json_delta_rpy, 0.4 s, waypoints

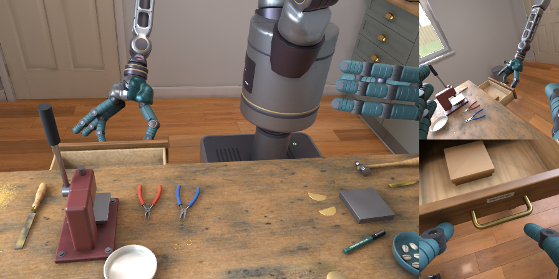R 668 304 665, 19 64 -74, 96 -29 -1, 129, tips 0 -80 232, 37 164 207, 0 77 234, -37 164 206. L 123 681 1078, 86 -51 -7, -50 -79 -34, 202, tips 0 120 232, 37 -117 234, 0 -117 234, -37 -117 234. Camera 558 1355 1425, -15 -80 -58, -99 14 6

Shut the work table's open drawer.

{"right": {"position": {"x": 0.6, "y": 94.3, "z": 1.5}, "rotation": {"roll": 0.0, "pitch": -0.7, "yaw": -0.9}, "grip": 0.65, "thumb": {"thumb_x": 0.0, "thumb_y": -0.4, "thumb_z": -0.6}, "middle": {"middle_x": 0.0, "middle_y": 0.4, "middle_z": 0.0}, "ring": {"ring_x": 0.0, "ring_y": -0.5, "ring_z": 0.4}}, "left": {"position": {"x": -0.1, "y": 0.2, "z": 0.0}, "rotation": {"roll": 0.0, "pitch": -0.1, "yaw": -0.1}}}
